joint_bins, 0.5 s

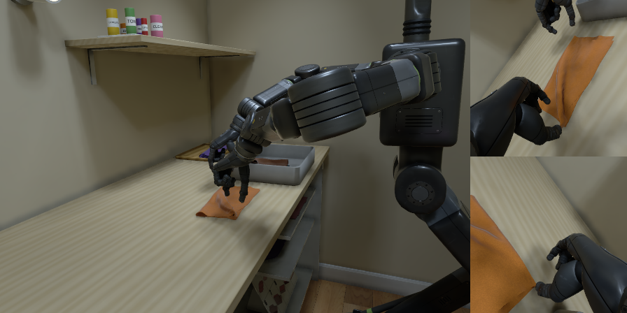R joints 91 17 -108 81 64 -42 51, 565 23 871, -1 3 -100, 86 50 1, 28, tips 15 17 124, 15 77 125, 6 43 74, -10 40 66, -22 39 60. L joints 79 69 -98 122 49 -45 42, 429 240 868, 2 1 -100, -90 44 -2, 27, tips 15 -17 125, 15 -76 125, 6 -43 74, -10 -40 66, -21 -39 59. Torso joints 295. Base. Camera 77 1053 1191, 38 -89 -24, -92 -39 -2

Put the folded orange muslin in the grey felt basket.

126 128 135 115 180 142 38 73 128 128 128 128 128 128 128 128 128 128 128 128 128 128 128 137 124 123 118 166 145 59 72 128 128 128 128 128 128 128 128 128 128 128 128 128 128 128 128 128 128 128
